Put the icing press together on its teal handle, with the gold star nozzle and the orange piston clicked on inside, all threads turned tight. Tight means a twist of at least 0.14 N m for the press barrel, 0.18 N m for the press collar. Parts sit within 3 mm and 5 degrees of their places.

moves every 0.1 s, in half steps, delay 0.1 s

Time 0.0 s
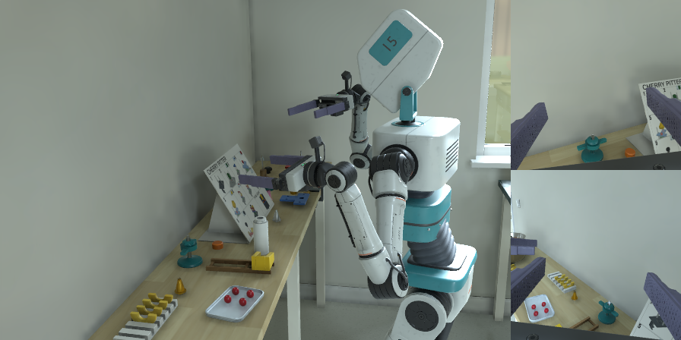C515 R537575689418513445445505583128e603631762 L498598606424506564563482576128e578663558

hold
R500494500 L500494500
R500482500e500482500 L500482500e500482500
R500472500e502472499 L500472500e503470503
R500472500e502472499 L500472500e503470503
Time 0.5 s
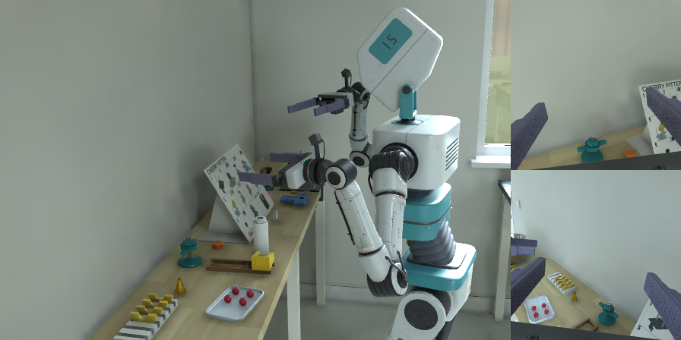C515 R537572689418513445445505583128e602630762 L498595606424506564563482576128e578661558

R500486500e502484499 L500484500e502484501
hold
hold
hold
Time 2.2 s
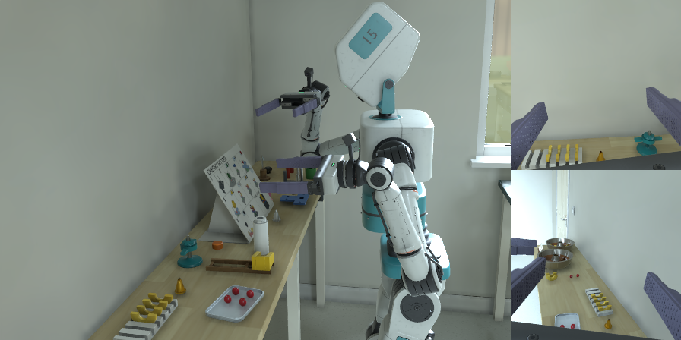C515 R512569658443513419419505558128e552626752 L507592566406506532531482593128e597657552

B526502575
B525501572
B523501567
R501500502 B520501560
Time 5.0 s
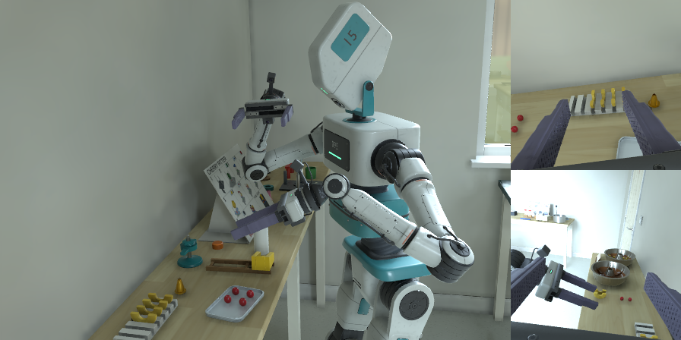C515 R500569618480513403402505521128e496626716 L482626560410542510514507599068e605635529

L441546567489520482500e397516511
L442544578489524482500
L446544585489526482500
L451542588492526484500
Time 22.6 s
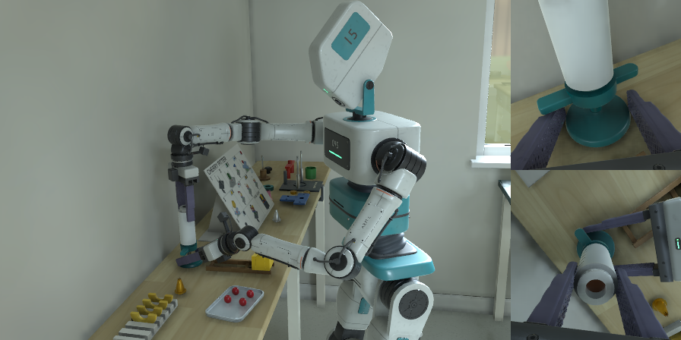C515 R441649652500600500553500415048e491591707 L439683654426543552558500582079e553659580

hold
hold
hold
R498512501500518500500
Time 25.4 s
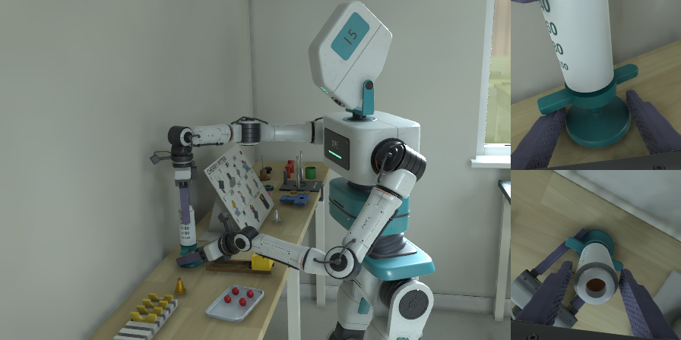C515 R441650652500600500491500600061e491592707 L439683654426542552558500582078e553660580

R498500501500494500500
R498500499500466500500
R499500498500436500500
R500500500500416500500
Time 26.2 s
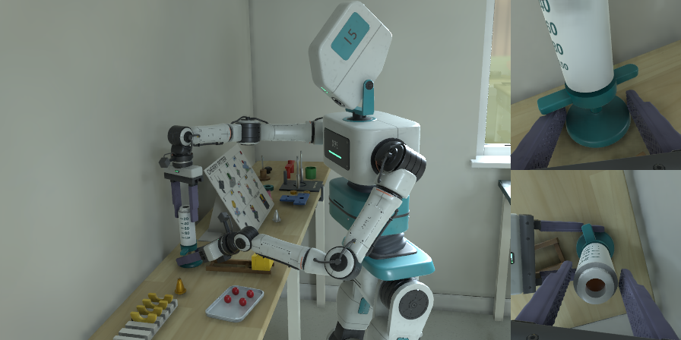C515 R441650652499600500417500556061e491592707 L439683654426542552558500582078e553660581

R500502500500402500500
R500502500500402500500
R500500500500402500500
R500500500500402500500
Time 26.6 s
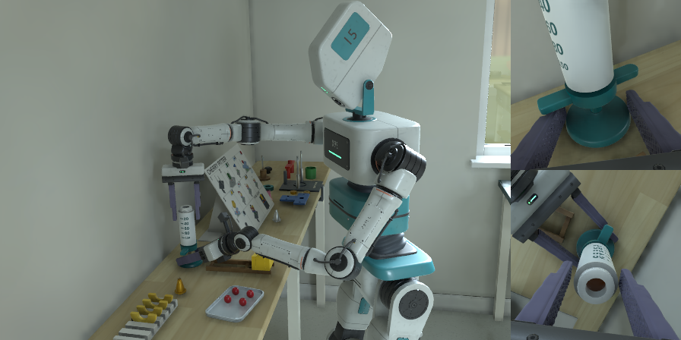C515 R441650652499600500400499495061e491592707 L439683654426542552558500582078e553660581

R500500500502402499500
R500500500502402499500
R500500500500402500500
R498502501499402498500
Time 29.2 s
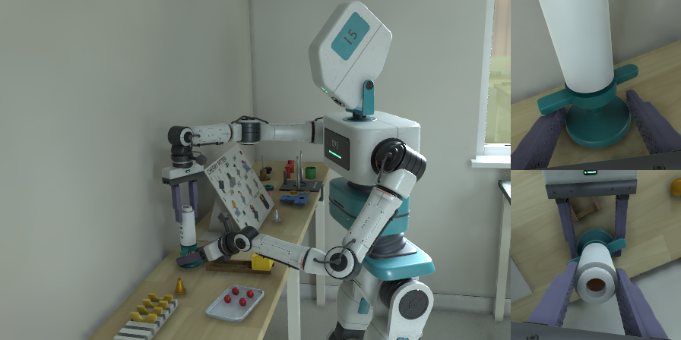C515 R441650652500600500421500439048e491592707 L439683654426542552558500582078e553660581

R500504500500604500500
R500504500500604500500
R498504501500606500500
R498504501500606500500
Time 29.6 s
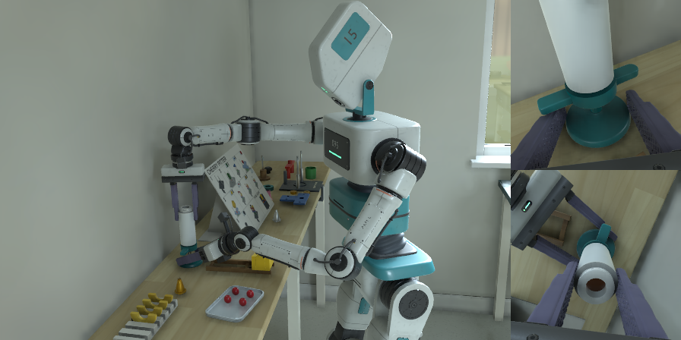C515 R441650652500600500400500504048e491592707 L439683654426542552558500582078e553660580

R500504500500606500500
R500504500500606500500
R498504501500604500500
R498502501500600500500
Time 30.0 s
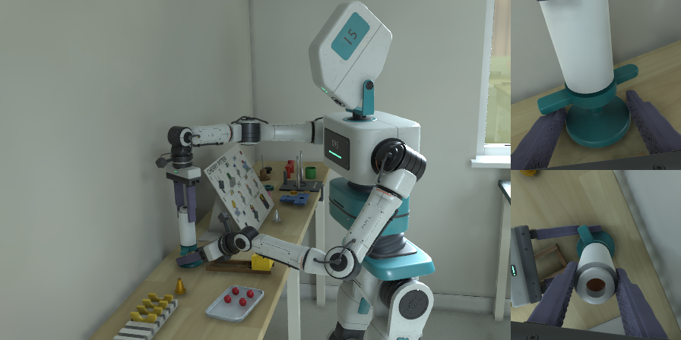C515 R441650652500600500442500581048e491592707 L439683654426542552558500582078e553660580

R498502501500578500500
R499500502500550500513
R501500502500524500500
hold
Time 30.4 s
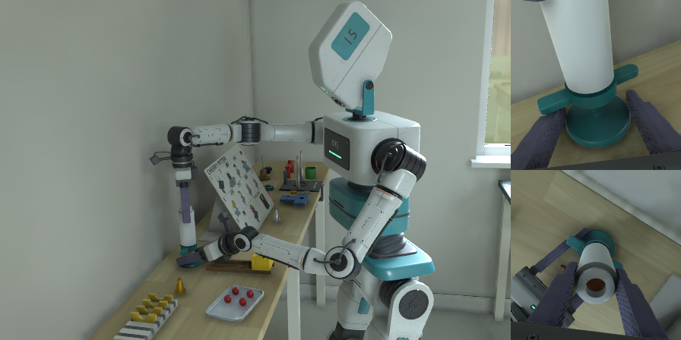C515 R441650652500600500488500599048e491592707 L439683654426542552558500582078e553660580

hold
R499500498500494500500
R498500499500468500500
R498500501500436500500
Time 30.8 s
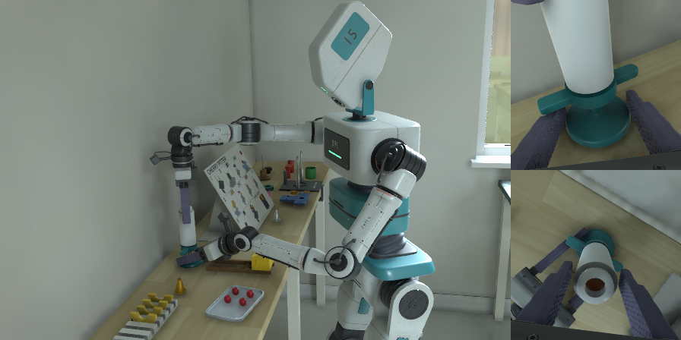C515 R441650652500600500485500599061e491592707 L439683654426542552558500582078e553660580

R500500500500414500500
R500500500500406500500
R500500500500404500500
R500500500500402500500
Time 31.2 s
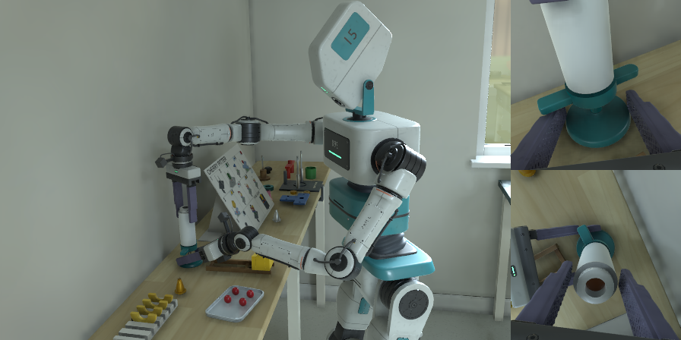C515 R441650652500600500428500569061e491592707 L439683654426542552558500582078e553660581

R498500501500402500500
R498502501500402500500
R500502500500402500500
R500500500500402500500
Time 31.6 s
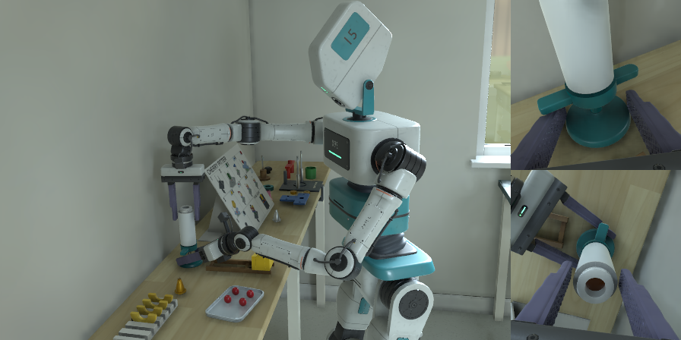C515 R441650652500600500400500502061e491592707 L439683654426542552558500582078e553660581

R500500500500402500500
R500500500500402500500
R500502500500400500500
R500500500500400500500
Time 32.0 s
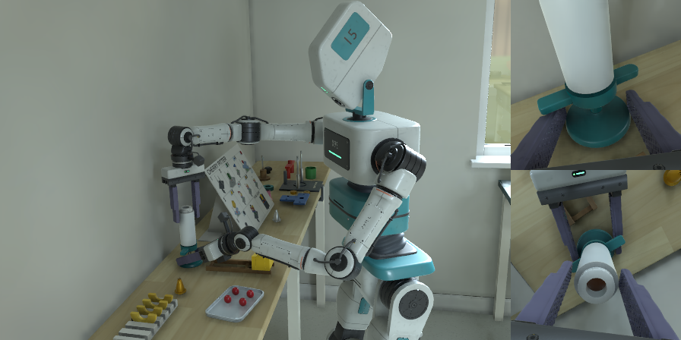C515 R441650652500600500425500434061e491592707 L439683654426542552558500582078e553660581

R500500500500402500500
R500500500500406500500
R498502501502422499500
R498502501502442499500
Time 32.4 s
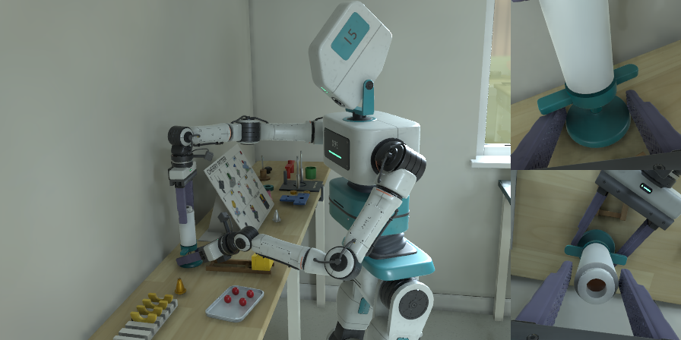C515 R441650652500600499480499402061e491591708 L439683654426542552558500582078e553660581

R500500500500468500500
hold
hold
R500500500500500500471
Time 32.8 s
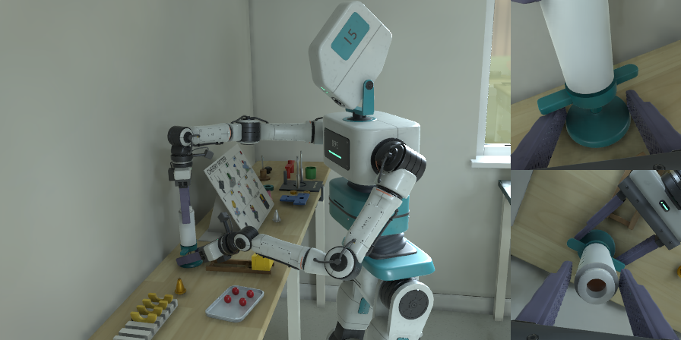C515 R441650652500600500508500400061e491591707 L439683654426542552558500582078e553660581

hold
R498502501
hold
hold
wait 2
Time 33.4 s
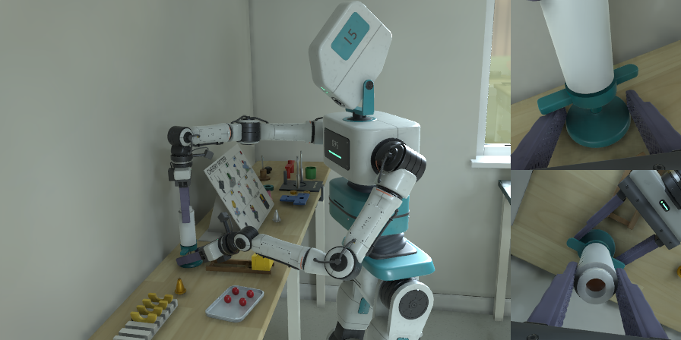C515 R441650652500600500508500400048e491591707 L439683654426542552558500582078e553660581

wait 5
R499504502500518500500
R499504502500538500500
R498506501500566500500
R498506501500592500500
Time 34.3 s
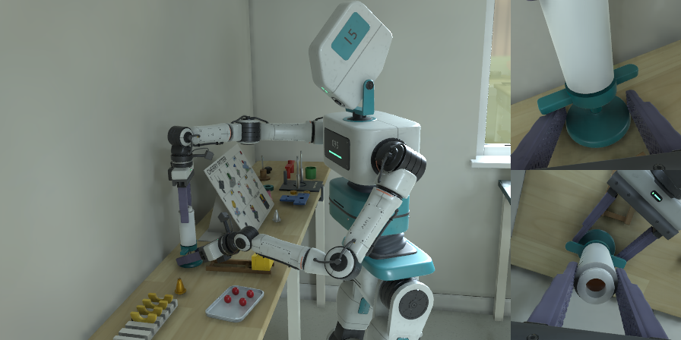C515 R441650652500600499488499401048e491591707 L439683654426542552558500582078e553660581

R498506501500604500500
R498506501500606500500
R498506501500606500500
R499506502500606500500
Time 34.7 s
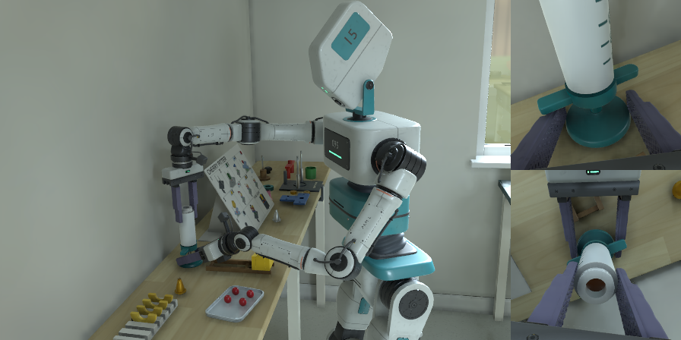C515 R441650652500600500422500437048e491592707 L439683654426542552558500582078e553660581

R499506502500606500500
R499506502500606500500
R498506501500606500500
R498506501500606500500
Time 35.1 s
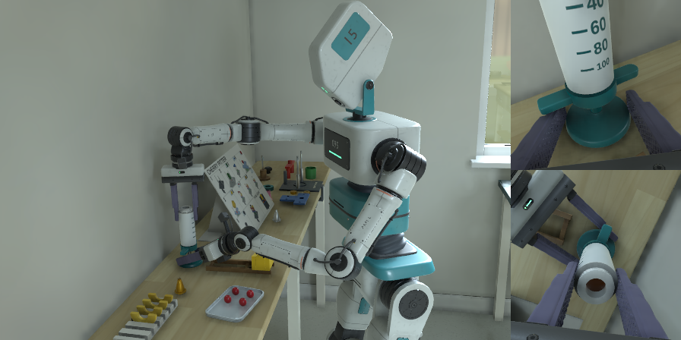C515 R441650652500600500401500511048e491592707 L439683654426542552558500582078e553660581

R498506501500608500500
R499506502500608500500
R499506502500606500500
R499506502502602499500
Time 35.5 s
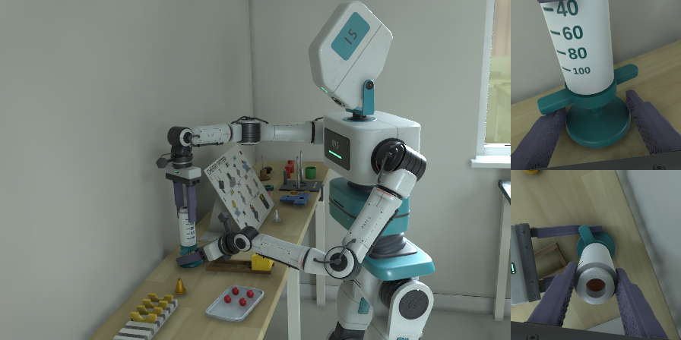C515 R441650652500600499432500573048e491592707 L439683654426542552558500582078e553660581

R498504501502578499500
R499502502502550501514
R499502502500526500500
R499502502
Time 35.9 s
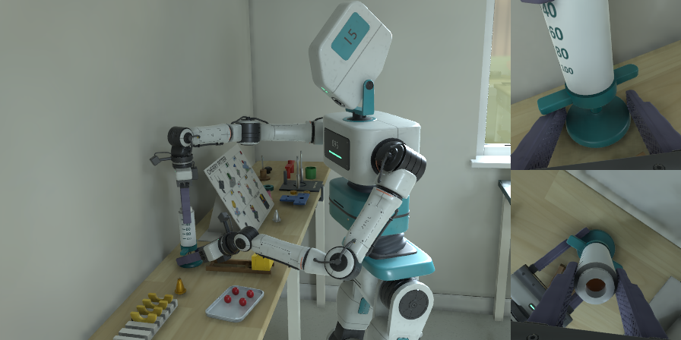C515 R441650652500600500485500599048e491592707 L439683654426542553558500582078e553660581

hold
R499500498502500501500
hold
R500500500500494500500
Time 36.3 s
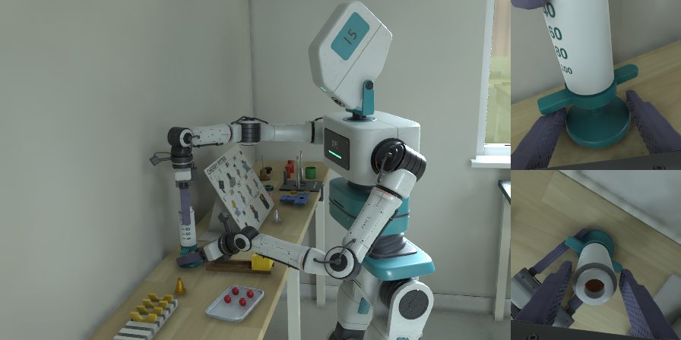C515 R441651652500600500487500599062e491592707 L439683654426542552558500582078e553660580

R500500500500466500500
R500500500500436500500
R500500500500416500500
R498500501500406500500
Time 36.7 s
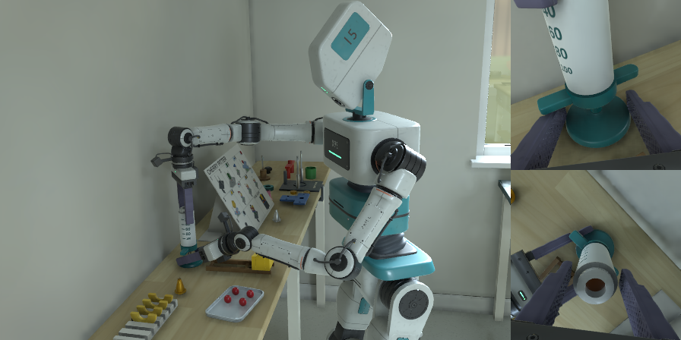C515 R441650652500600500455500589062e491592707 L439683654426542552558500582078e553660581

R498500501500400500500
R500502500500400500500
R500502500500400500500
R500502500500400500500
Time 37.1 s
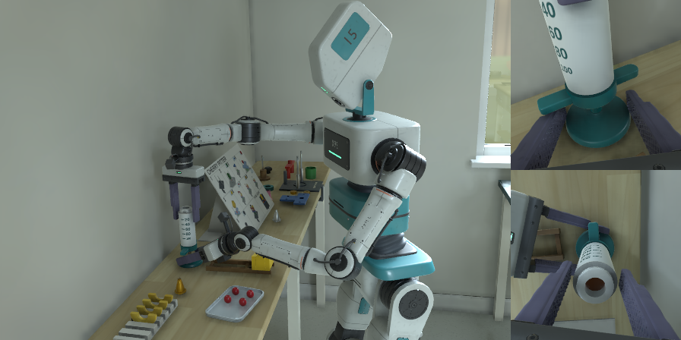C515 R441651652499600500406499535062e491592707 L439683654426542552558500582078e553660581

R500500500500402500500
R500500500500402500500
R500500500500400500500
R498500501500400500500
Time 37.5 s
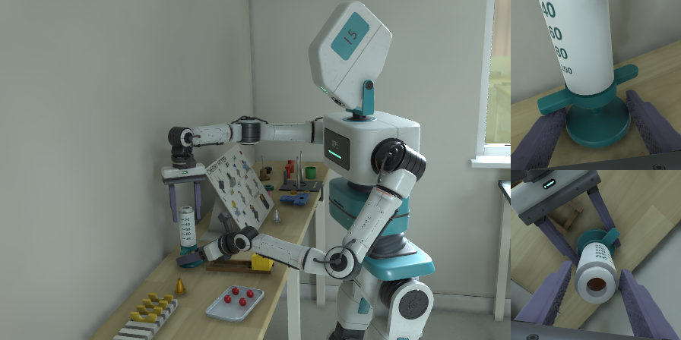C515 R441651652499600499408499461062e491592708 L439683654426542552558500582078e553660581

R498500501502402499500
R500502500502402499500
R500502500500400500500
R500500500500404500500
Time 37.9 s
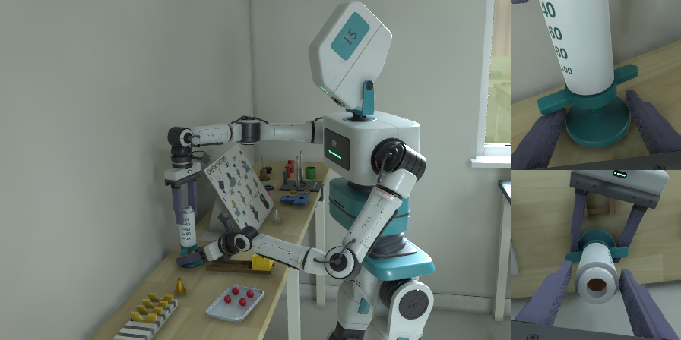C515 R441651652500600500459500409062e491592707 L439683654426542552558500582078e553660581

R500500500500420500500
R500500500500442500500
R498502501500468500500
hold
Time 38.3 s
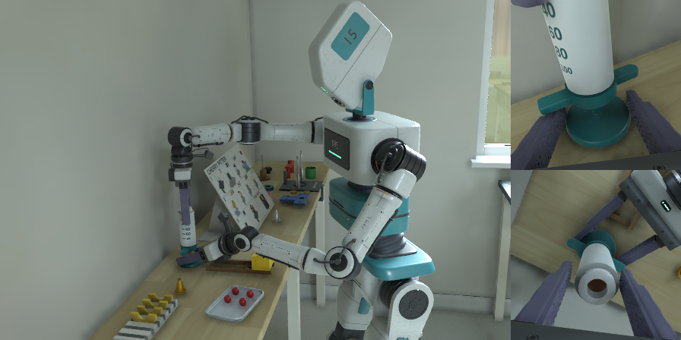C515 R441650652500600500511500401062e491592708 L439683654426542552558500582078e553660581

hold
R500500500500502500471
hold
hold
hold
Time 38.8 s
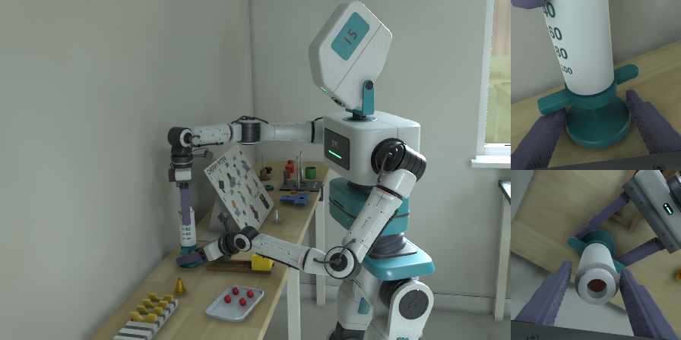C515 R441651652500600500513500401062e491592707 L439683654426542552558500582078e553660581

hold
hold
hold
hold
R500502500502516499500
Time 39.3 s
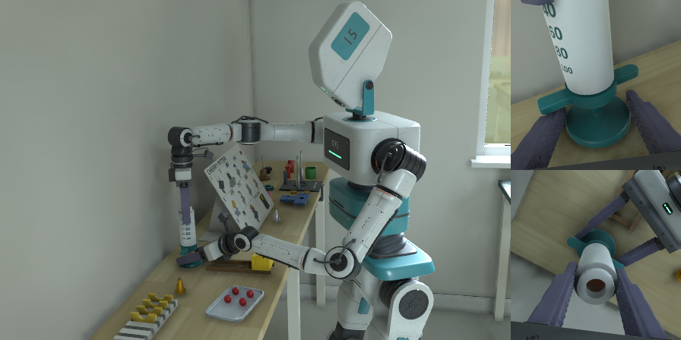C515 R441651652500600499513500401048e491592708 L439683654426542552558500582078e553660581

R500504500502536499500
R498504501500562500500
R499504502499584498500
R499504502500594500500
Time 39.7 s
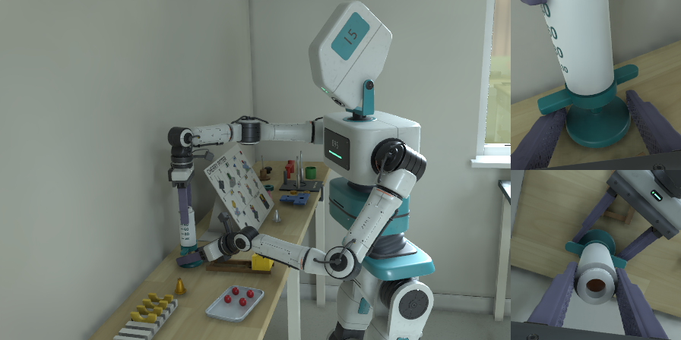C515 R441651652500600500486500401048e491592707 L439683654426542552558500582078e553660581

R500504500500594500500
R499504502500594500500
R498504501500596500500
R498504501500596500500
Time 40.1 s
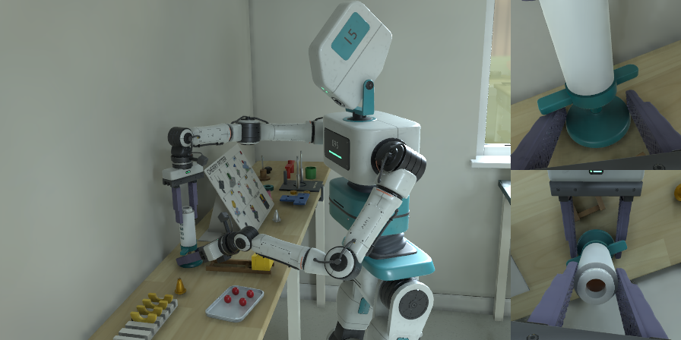C515 R441651652500600500425500434048e491592707 L439683654426542552558500582078e553660581

R498504501500596500500
R499504502500596500500
R499504502500596500500
R499504502500594500500
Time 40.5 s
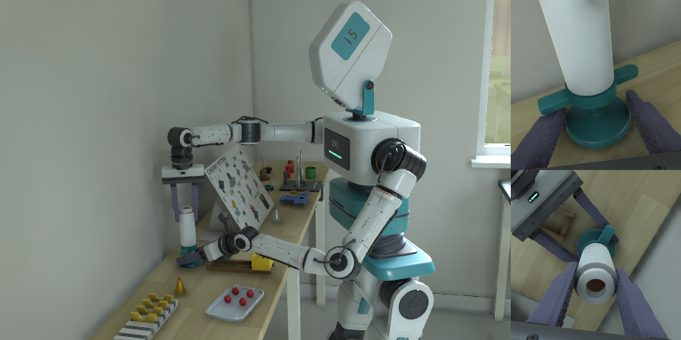C515 R441651652500600500400500501048e491592707 L439683654426542552558500582078e553660581

R498504501500594500500
R498504501500590500500e501512502
R498504501500580500500
R499504502500562500500
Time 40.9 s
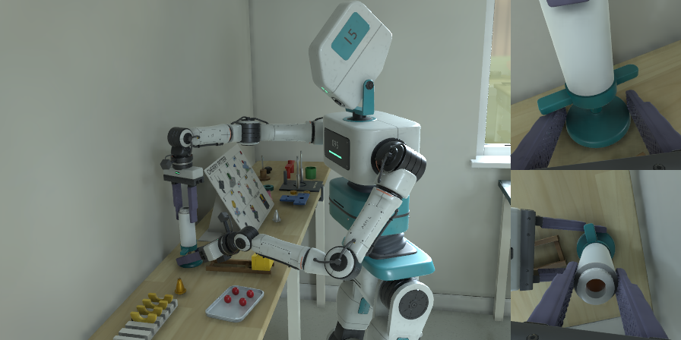C515 R441651652500600500419500559048e491593707 L439683654426542552558500582078e553659581

R499504502500546500500
R499504502500534500500
R498504501502526499500
hold
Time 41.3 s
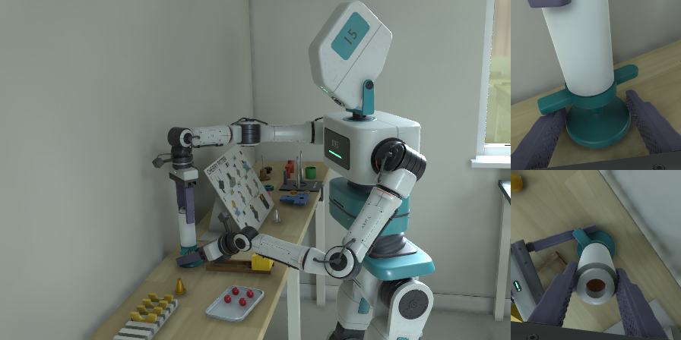C515 R441651652500600499452501588048e491593707 L439683654426542553558500581078e553659580

R499504502501506502500
hold
hold
R498504501502502499500
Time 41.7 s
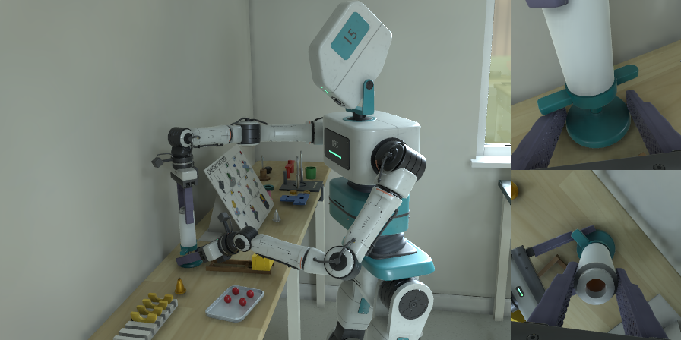C515 R441651652500600499458500591048e491593707 L438683654426542553558500581077e553659580

hold
hold
R499504502500506500500
R499504502500510500500
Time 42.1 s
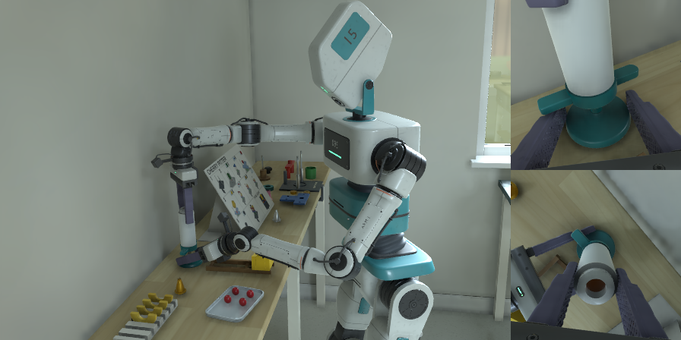C515 R441651652500600500458500591048e491593707 L438683654426542553558500581077e553659580

R498504501500512500500
R500504500500514500500 L503510497
hold
R500504500500510500500
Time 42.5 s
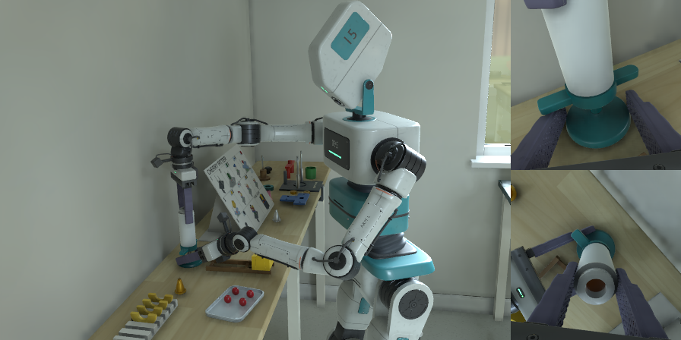C515 R441651652500600500461500592048e491593707 L438682654427542554560500580077e552658579

hold
hold
L500500500500500500500
hold
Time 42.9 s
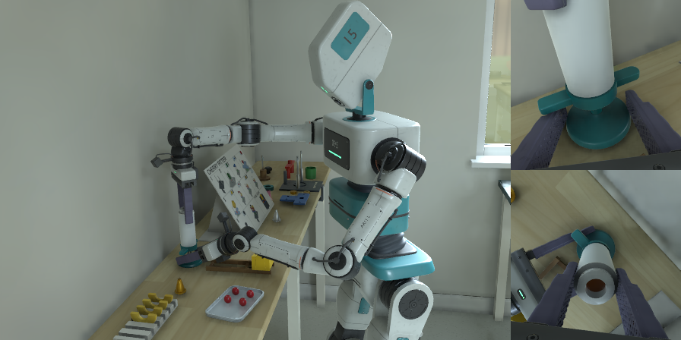C515 R441651652500600500462500593048e491593707 L438682654427541554559500580076e553659579

hold
hold
hold
hold
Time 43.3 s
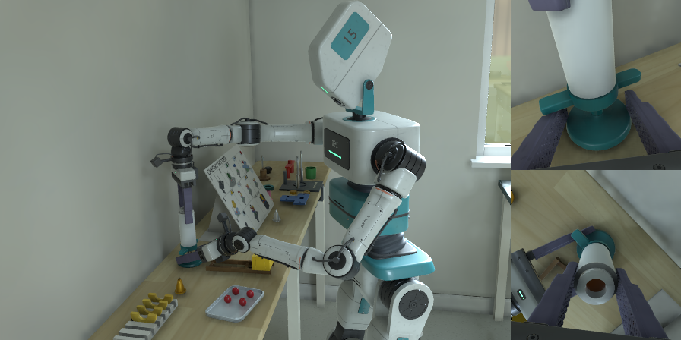C515 R441651653500600500464500593048e491593707 L438681654427540555559497581068e552658579

hold
R498502501500500500520 L505506503492502500535
hold
hold
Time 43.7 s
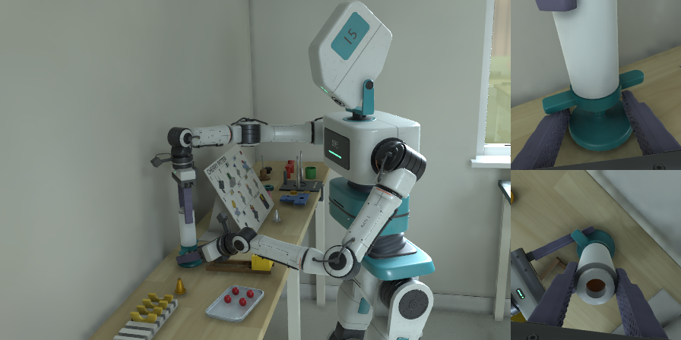C515 R441651653500600500464500593048e491593707 L438681654427540555559497581068e553658579

hold
hold
hold
hold
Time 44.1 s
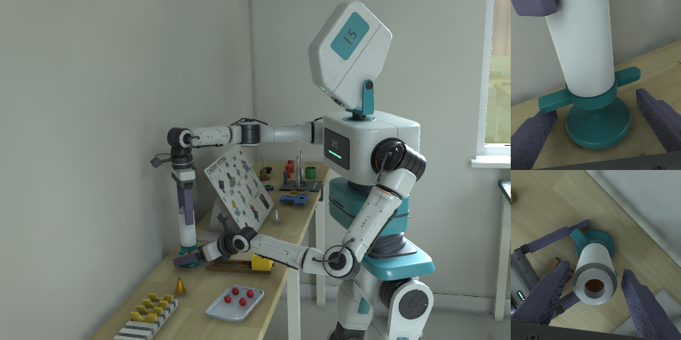C515 R441651653500600500465500594068e491593707 L438682654427541554560500580103e553658579

hold
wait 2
R502498499
hold
hold
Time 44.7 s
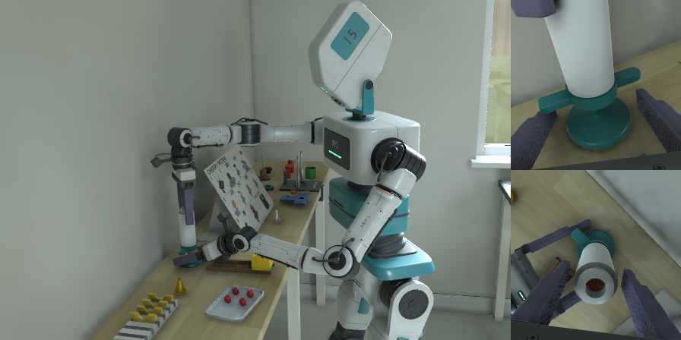C515 R441651653500600500464500593068e491593707 L438682654427542554560500580103e552658579

hold
R500472500 L520496482497496497500
R498442501501500502500 L545488465
R499424504499500504500 L562472454
R495420514498500507500 L567462449500498500460
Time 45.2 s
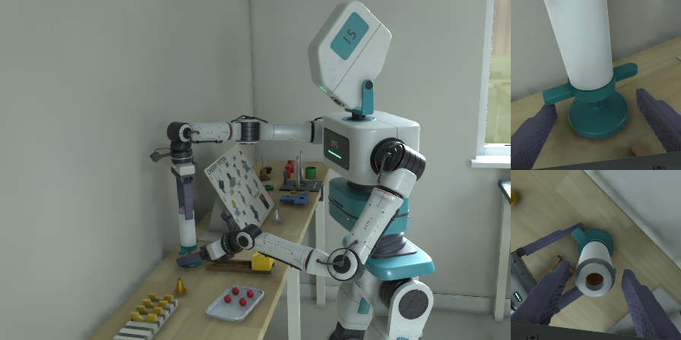C515 R441645653500600500464500593068e491590707 L443681651427543552558500581103e557660577

R487420537496498518500 L550458445498496494460
R481420555493496529500 L526458441495494489460
R482420565491496536500 L501458427491488482500
R484422564491496536500 L483462411489482476470
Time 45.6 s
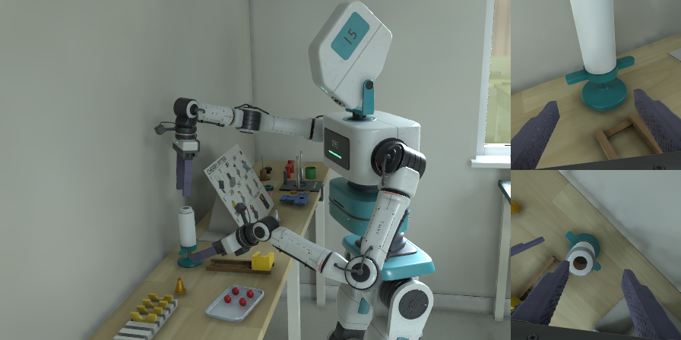C515 R438627660486599497463498593068e492582718 L454672638427547549556499583086e564661566

R490422563493494535500 L469470401489480474500
R494420562493494535500 L466484397486478473500
R498416561493496537500 L468498397485478475500
R501416558495496535500 L472510402486480479500
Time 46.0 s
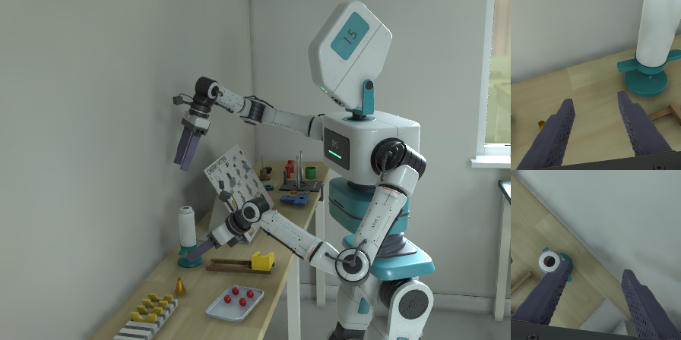C515 R436609674459591489461493592068e498579740 L448666618431564534543498590056e555652561

R504428545495496528500 L478522425492484486500
R504448532497498519500 L481528453494490491500
R503472518499498511500 L490520478
hold
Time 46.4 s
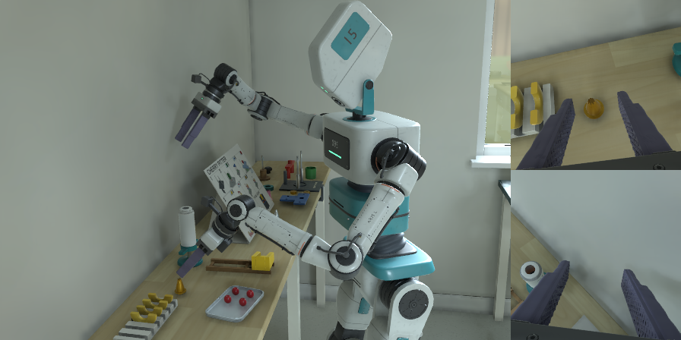C515 R436594684440579485461488591068e505578753 L443670601437574521532500595056e550647559

hold
hold
hold
hold
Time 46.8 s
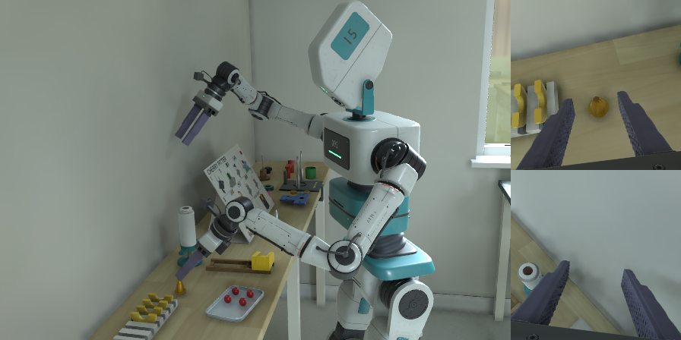C515 R437593685439578484460487591068e505578754 L443671600437575520531501595056e551647559

L499500502
R498500501
hold
hold
hold
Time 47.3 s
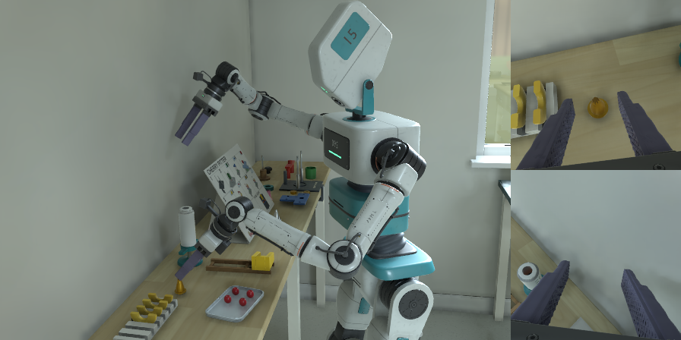C515 R436593685440578485460487591068e505578754 L443671601437575520531501595056e550647559

L492514502502500499488
L486530504
L483540507
L481542505
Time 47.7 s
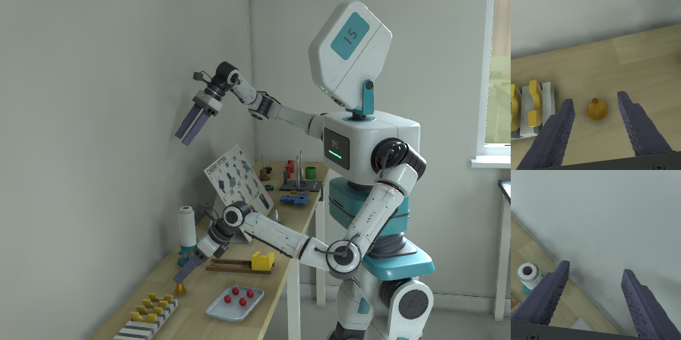C515 R436593685440578485460487591068e505578754 L441675601437575521531500595056e550647560

L483536505
L488526503
L494514502
hold
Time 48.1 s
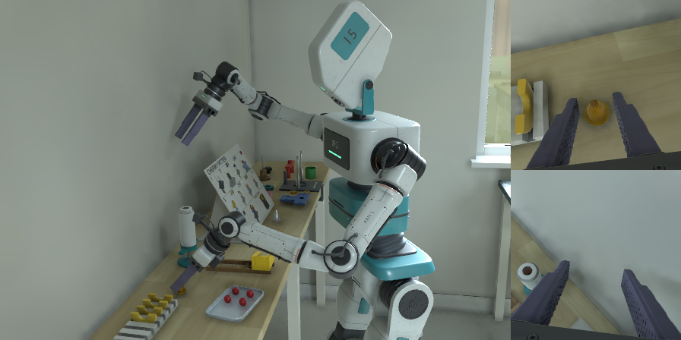C515 R436593685440578485460487591068e505578754 L438682602437575521531500595044e549649563

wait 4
L499500498
hold
hold
hold
